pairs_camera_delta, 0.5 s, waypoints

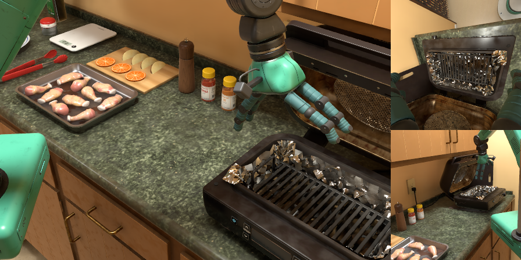R 165 7 756, 30 87 40, -67 -11 74, 126, tips 18 -101 127, 18 101 130, -18 103 128, -18 -103 128. Camera 715, 0 -81 -59

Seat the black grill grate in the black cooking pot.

done
